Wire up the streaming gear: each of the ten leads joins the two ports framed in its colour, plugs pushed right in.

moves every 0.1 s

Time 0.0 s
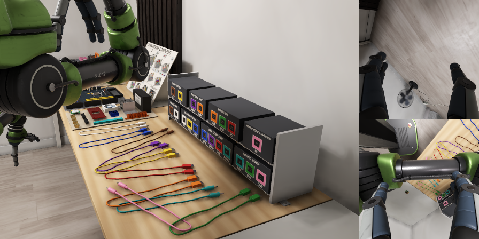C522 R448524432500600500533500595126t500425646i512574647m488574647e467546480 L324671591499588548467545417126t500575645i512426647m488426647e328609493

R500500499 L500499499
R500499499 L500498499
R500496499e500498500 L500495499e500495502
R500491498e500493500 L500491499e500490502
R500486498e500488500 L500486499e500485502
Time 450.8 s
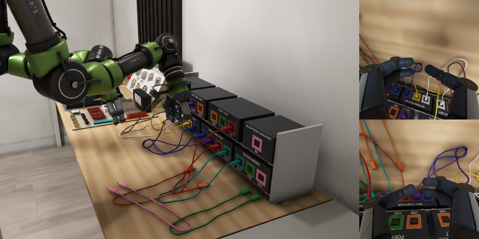C522 R503596488503600509447494584013t500484629i512515630m488514630e434548434 L450606514529595486464524590020t500519629i512482631m488482631e355550517

R510501467494484498500
R506500477496490498500
R503500488
R500499495499498499500
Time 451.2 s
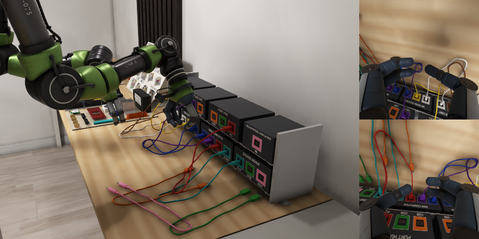C522 R506596479504600504435500576026t500478630i512521631m488521630e432549430 L450606513529595486464524590020t500519629i512482631m488482631e355550517

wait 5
R500500499
hold
hold
hold
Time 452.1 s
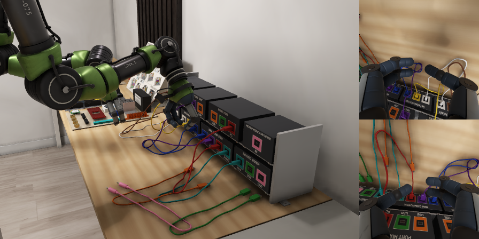C522 R506596479504600503434500575026t500478630i512521631m488521630e431549429 L450606514529595486464524590020t500519629i512482631m488482631e355550517

R499505499
R498511499
R498521499500501500500
R499527500
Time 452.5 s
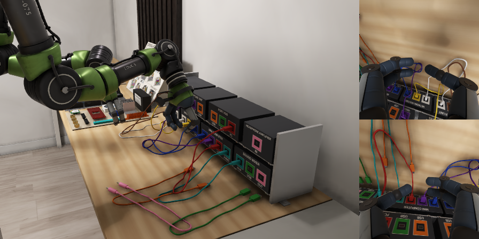C522 R506599479504600503434500575026t500478630i512521631m488521630e431549429 L450606514529595486464524590020t500519629i512482631m488482631e355550517

R499532500500501500500
R499535500500501500500
R499536500500502500500
R499536500
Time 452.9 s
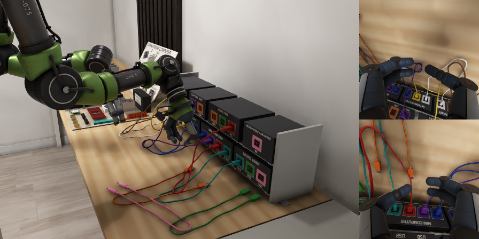C522 R506611479504600503436500577026t500478630i512521631m488521630e432549430 L450606514529595486464524590020t500519629i512482631m488482631e355550517

R499536499
R499536499501501499500
R501534497
R504529494
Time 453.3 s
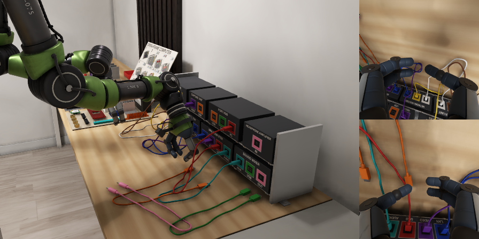C522 R506624479504600503437500578026t500478630i512521631m488521630e433548431 L450606514529595486464524590020t500519629i512482631m488482631e355550517

R508519489500500500500
R510509486
R510502487
R507501490
